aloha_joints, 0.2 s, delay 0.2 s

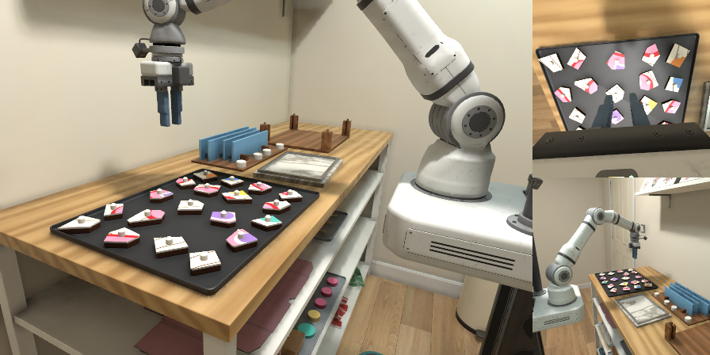R joints -24 38 74 0 69 25, 635 263 1077, -1 0 -100, -1 -100 0, 26. Torso joints 538. Base. Camera 107 847 1200, 42 -85 -31, -89 -45 4
[-0.427, 0.658, 1.290, 0.004, 1.197, 0.440, 0.23, 0.538, 0.000, 0.000, 0.000]

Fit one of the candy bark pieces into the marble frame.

[-0.408, 0.558, 1.655, 0.005, 0.931, 0.518, 0.23, 0.538, 0.000, 0.000, 0.000]
